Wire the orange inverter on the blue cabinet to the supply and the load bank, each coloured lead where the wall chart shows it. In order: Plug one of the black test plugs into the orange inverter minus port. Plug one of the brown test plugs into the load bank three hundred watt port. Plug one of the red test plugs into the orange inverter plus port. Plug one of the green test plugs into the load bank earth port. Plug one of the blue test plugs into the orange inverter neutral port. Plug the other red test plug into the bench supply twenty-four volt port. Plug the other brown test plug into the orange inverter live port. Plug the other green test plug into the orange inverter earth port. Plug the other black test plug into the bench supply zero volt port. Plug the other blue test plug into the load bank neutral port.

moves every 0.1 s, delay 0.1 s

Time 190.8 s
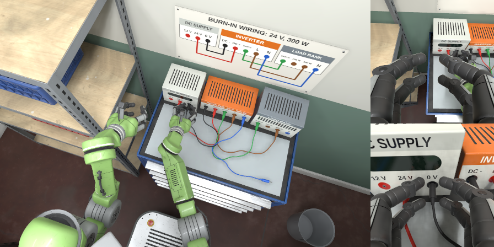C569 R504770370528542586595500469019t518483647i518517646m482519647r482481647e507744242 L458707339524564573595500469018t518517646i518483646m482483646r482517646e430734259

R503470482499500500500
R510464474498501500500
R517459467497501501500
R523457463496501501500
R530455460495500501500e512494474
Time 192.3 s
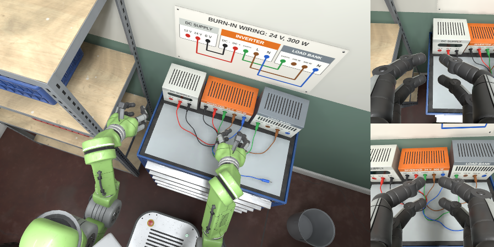C569 R544710315524562575595500469018t518483647i518517647m482517647r482483647e519735223 L458707339524564573595500469018t518517646i518483646m482483646r482517646e430734259

R511488488
hold
hold
hold
hold
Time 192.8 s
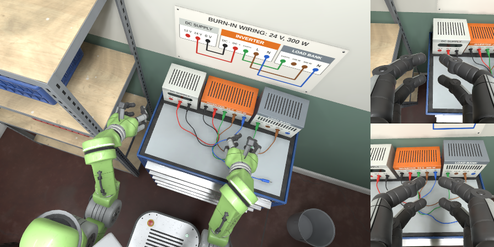C569 R548705310525564573595500468018t518483647i518517647m482517647r482483647e522732229 L458707339524564573595500469018t518517646i518483646m482483646r482517646e430734259

B500497500
B500490500
R501500498 B500480500
B500470500
B500460500
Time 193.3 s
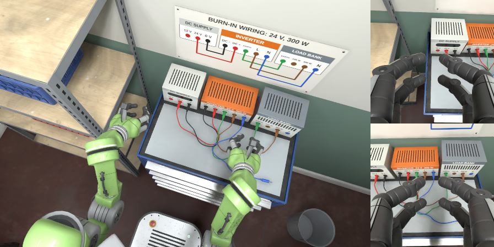C569 R552705309525564573595499468018t518483647i518517647m482517647r482483647e526732227 L462707338525564573595499469018t518517646i518483646m482483646r482517646e434734258

B499451499
B499444499
B500439499
B500436500
B500435500
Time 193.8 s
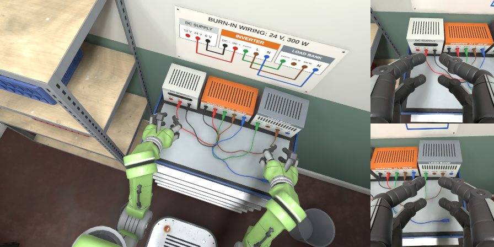C569 R579705299525564573595499468018t518483647i518517647m482517647r482483647e550732219 L489707329525564573595500468018t518517646i518483646m482483646r482517646e458734250

B499436500
B499438499
B499442499
B500448500
B500457500
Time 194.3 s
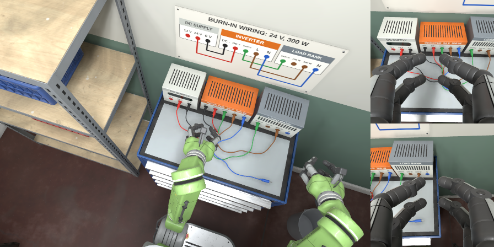C569 R610705289525564573595500468018t518483647i518517647m482517647r482483647e580732209 L520707318524564573595500468018t518517646i518483646m482483646r482517646e488734239

B500466500
B500476499
B500486500
hold
hold
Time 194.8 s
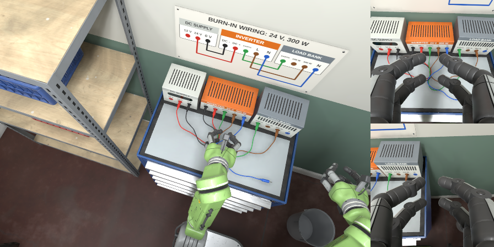C569 R623705285525564573595500468018t518483647i518517647m482517647r482483647e595732204 L533707314524564573595500468018t518517646i518483646m482483646r482517646e503734234

hold
hold
hold
hold
Re501500500 L514516493501512498500e496517495
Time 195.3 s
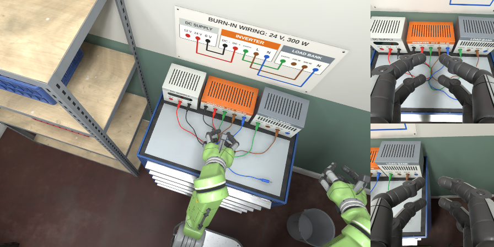C569 R621705285525564573595499468018t518483647i518517647m482517647r482483647e595732203 L532707315525564573595500468018t518517646i518483646m482483646r482517646e503734234

Re500500500 L525534488502523496500e491532487
L529543485503529495500e488536480
Re501502502 L529542485503530495500e489532481
L530543485502530495500
L532541486502530495500
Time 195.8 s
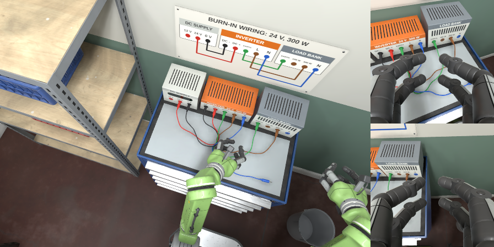C569 R622705285525564573595499468018t518483647i518517647m482517647r482483647e596733204 L545724308556559559574497433018t518517646i518483646m482483646r482517646e500747228

L532541486502531495500
L531540486503531494500
L529539487503530494500
L528537488503530494500
L528536488503530495500
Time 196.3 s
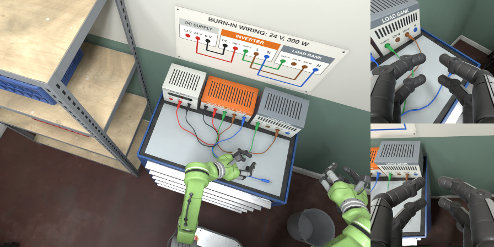C569 R622705285525564573595499468018t518483647i518517647m482517647r482483647e596733204 L562744301583551525531496405018t518517646i518483646m482483646r482517646e498756224

L528536488502530495500
L527535488502528495500
L526534489502525495500
L524534489502519497500
L521531490501513498500
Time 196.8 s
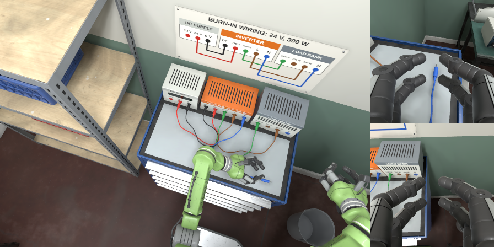C569 R622705285525564573595499468018t518483647i518517647m482517647r482483647e596733204 L576762295589543484483499401018t518517646i518483646m482483646r482517646e501759233

L512519493501507499500
L504507497
hold
hold
hold
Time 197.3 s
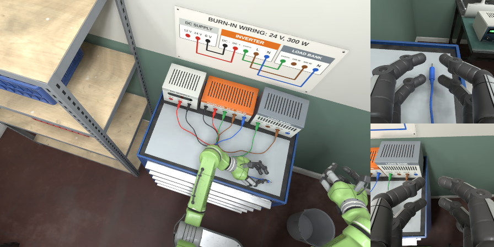C569 R622705285525564573595499468018t518483647i518517647m482517647r482483647e596733204 L581769292588542477474500403018t518517646i518483646m482483646r482517646e503760235

hold
L499499500
L499499501
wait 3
L506506496
L513513494
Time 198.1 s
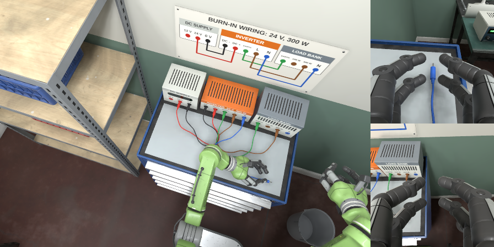C569 R622705285525564573595499468018t518483647i518517647m482517647r482483647e596733204 L581769293588542477474500403018t518517646i518483646m482483646r482517646e503759236

L516517493
L512516495500500500500
L507516496
L503514497
L501509498500500500500
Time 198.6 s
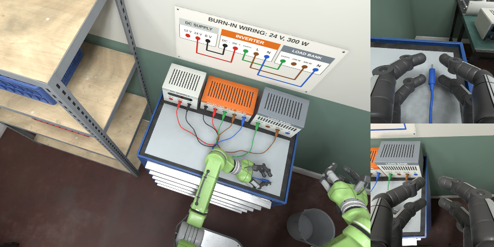C569 R622705285525564573595499468018t518483647i518517647m482517647r482483647e596733204 L587777291587542476474500403018t518517646i518483646m482483646r482517646e504761234

hold
hold
Lt500498500i500502500m500502500r500498500
Lt500496500i500504500m500504500r500496500
Li500505500
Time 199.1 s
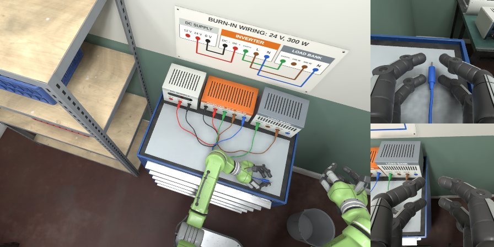C569 R622705285525564573595499468018t518483647i518517647m482517647r482483647e596733204 L587779291588542476474500403017t518517646i518483646m482483646r482517646e504761234

Lt500496500i500505500m500505500r500495500
Lt500496500i500505500m500505500r500495500
Lt500496500i500505500m500505500r500495500
Lt500496500i500505500m500506500r500494500
Lt500496500i500505500m500506499r500494499
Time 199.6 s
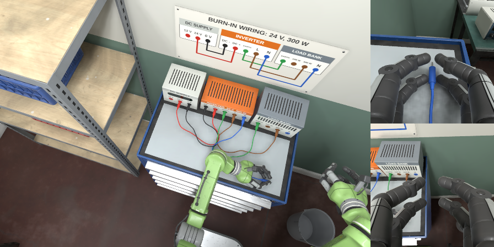C569 R622705285525564573595499468018t518483647i518517647m482517647r482483647e596733204 L587778291588542476474500403004t518510646i518490647m482487647r482514647e504761234

Lt500496500i500504500m500501499r500498499
Lt500498499i500504498m500507497r500493497
Lt500495497i500510495m500513495r500487495
Lt500497498i500507496m500511496r500489496
Lt500500499i500500499m500505498r500493498
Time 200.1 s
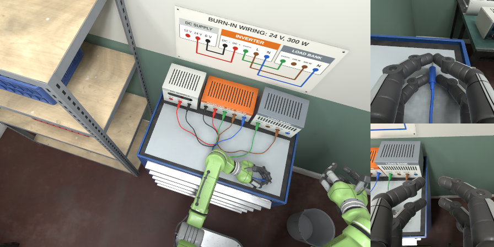C569 R622705285525564573595499468018t518483647i518517647m482517647r482483647e596733204 L587778290588542476474500403000t518507646i518495646m482489647r482513647e504761234

L500501499t500502501i500496501m500502500r500496500
L500499499t500502501m500501500
L500491499r500496499
L500482499m500503499r500495499
L500476499i500499500r500495498
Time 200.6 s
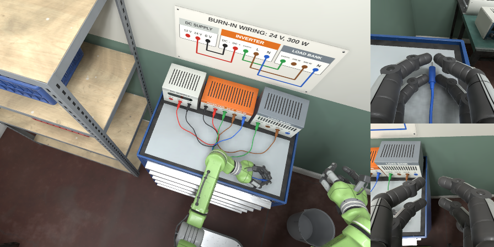C569 R622705285525564573595499468018t518483647i518517647m482517647r482483647e596733204 L587778290587542476474500403002t518509647i518491647m482488648r482513648e504761234

L499477498m500505498r500494498
L499485498
Lm500506498
Lr500493497
L500499500m500507498
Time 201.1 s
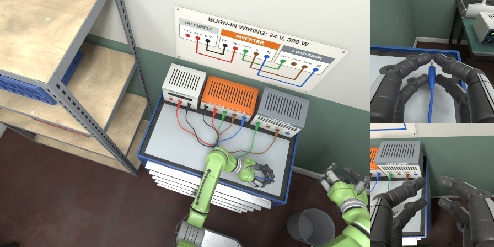C569 R622705285525564573595499468018t518483647i518517647m482517647r482483647e596733204 L587769290587542476474500403003t518509647i518491647m482488648r482512648e504759235

L501499501500498500500m500507497r500492497
L505497506500490500500m500508497
L509494511500481500500r500492497
L511492514500476500500m500509497
L511492516500475500500m500509496r500491496
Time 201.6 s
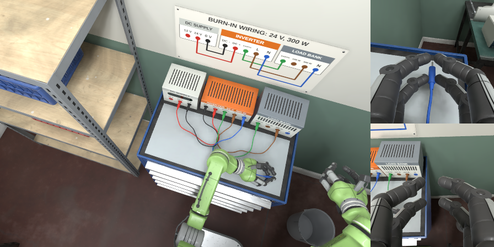C569 R622705285525564573595499468018t518483647i518517647m482517647r482483647e596733204 L589768293590543487486499401003t518509647i518490647m482488647r482512647e504760232

L511492516501474500500
L511492516501474500500m500510496
L512492516501474500500r500490496
L512492517501474500500m500511496
Re500500499 L512492516501474500500e504502496
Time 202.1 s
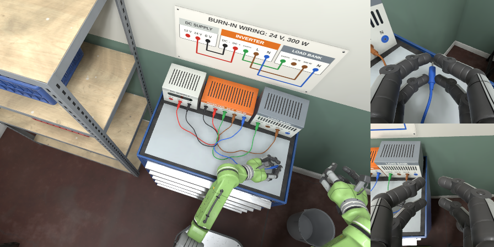C569 R622705285525564573595499468018t518483647i518517647m482517647r482483647e596733204 L595765303586543526530499404003t518509647i518490647m482488647r482511647e502762224

L512492516501474499500r500489496
L513492517501474499500m500512496
L515494517501474500500m500512495
L516496518501474500500m500513495r500488496
L517499518500474500500
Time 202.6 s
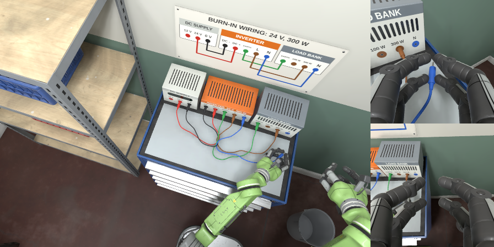C569 R622705285525564573595499468018t518483647i518517647m482517647r482483647e596733204 L601762313566543561568500426003t518509647i518490647m482488647r482511647e507761225

L517503518500476500500m500513494r500488495
L517506518501479500500m500514494
L515511517501483500500r500487495
L514513516501486500500m500515494r500487495
L509516514500491500500r500487495
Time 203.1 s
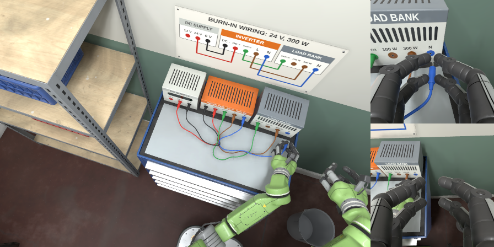C569 R622705285525564573595499468018t518483647i518517647m482517647r482483647e596733204 L610764323539543581590500457003t518509647i518490647m482488647r482511647e523757231

L506516512m500515493r500487494
L502511507m500516493r500486494
L500504502
hold
Lm500517493
